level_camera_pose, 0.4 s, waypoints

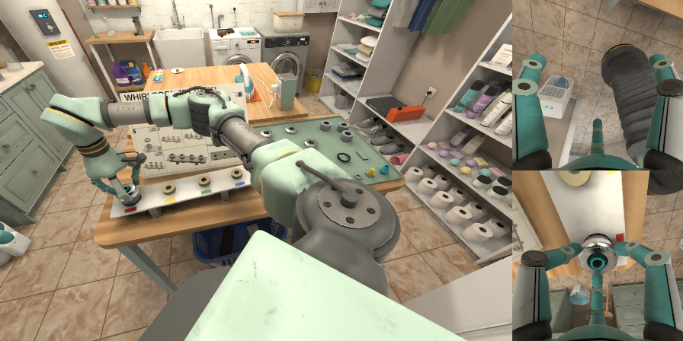R -378 454 370, 0 100 0, -43 0 -90, 53, tips 0 -34 146, 30 17 146, -30 17 145. L -438 297 76, 0 100 0, 51 0 86, 142, tips 0 82 147, 71 -41 147, -71 -41 147. Base. Head -59 45. Camera 558, 0 71 71, 100 0 0
R406613343500600500457500410053t500500500i500500500m500500500 L390574269500600500551500586142t500500500i500500500m500500500 B500500500 E500500

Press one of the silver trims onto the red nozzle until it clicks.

R405613343500600500457500410058t500496500i502501500m497502500 L391574269
